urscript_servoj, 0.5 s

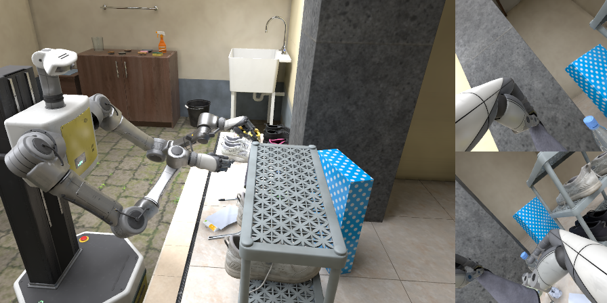R joints 43 -1 -57 88 -34 -73 150, 675 185 300, 67 69 -26, 72 -70 0, 12, tips 15 31 134, 17 70 136, 7 47 81, -10 44 72. L joints 29 30 -11 105 -1 -46 35, 781 312 358, 75 -2 -66, -66 1 -75, 0, tips 17 -41 135, 18 -55 135, 7 -48 68, -11 -46 60. Torso joints 483. Camera 750 -1083 972, -6 89 -45, 100 7 2
servoj([0.7477, -0.0141, -1.0018, 1.5399, -0.6015, -1.2658, 2.6153]) # right
rq_move(227) # right
set_thumb([0.015, 0.031, 0.134]) # right
set_index([0.017, 0.070, 0.136]) # right
set_middle([0.007, 0.047, 0.081]) # right
set_ring([-0.010, 0.044, 0.072]) # right
servoj([0.5043, 0.5221, -0.1991, 1.8363, -0.0221, -0.8061, 0.6079]) # left
rq_move(255) # left
set_thumb([0.017, -0.041, 0.135]) # left
set_index([0.018, -0.055, 0.135]) # left
set_middle([0.007, -0.048, 0.068]) # left
set_ring([-0.011, -0.046, 0.060]) # left
set_torso([0.483])

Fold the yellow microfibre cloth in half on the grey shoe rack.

set_thumb([0.016, 0.031, 0.134]) # right
set_index([0.016, 0.071, 0.136]) # right
set_ring([-0.010, 0.044, 0.071]) # right
servoj([0.6094, 0.4714, -0.1953, 1.9144, -0.1326, -1.0384, 0.6332]) # left
set_thumb([0.022, -0.076, 0.118]) # left
set_index([0.025, -0.022, 0.117]) # left
set_ring([-0.011, -0.046, 0.061]) # left
